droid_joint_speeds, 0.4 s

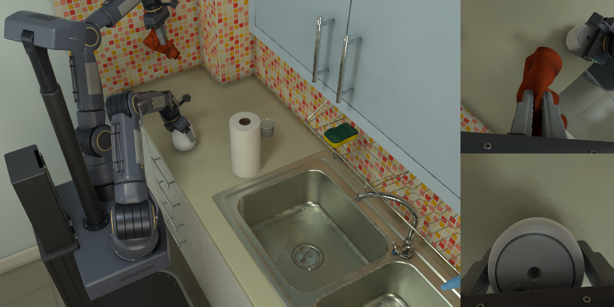R joints -73 75 -27 69 7 41 36, 407 288 58, 32 12 -94, 34 -94 -1, 89. L joints 28 14 9 56 -13 98 -73, 437 460 384, 12 -11 -99, -75 -66 -2, 9. Torso joints 576. Base. Camera -69 -1154 1339, 31 66 -68, 89 -46 -4

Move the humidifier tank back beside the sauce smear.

[0.00, -0.02, 0.00, 0.00, 0.00, 0.02, 0.00, 0.27, 0.00, 0.00, 0.00, 0.00, 0.00, 0.00, 0.00, 0.95, 0.000, 0.000, 0.000, 0.000]
